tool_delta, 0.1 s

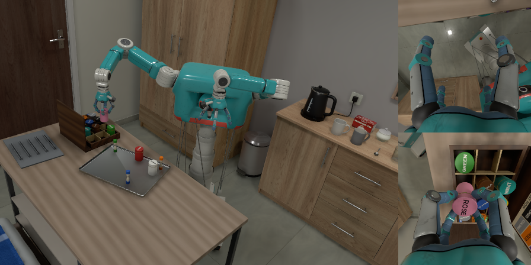R -426 924 1664, 0 100 0, -100 0 -7, 38, tips 0 -25 123, 26 0 123, 0 26 123, -26 0 123. L 165 762 1392, 0 100 0, -99 0 10, 126, tips 0 73 123, 73 0 123, 0 -73 123, -73 0 123. Base. Camera 1071, 6 51 86, 99 -12 0

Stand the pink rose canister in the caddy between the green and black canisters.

R500500507500500500485t500512495i482500492m500480492r519500493 L501500501 B500500500
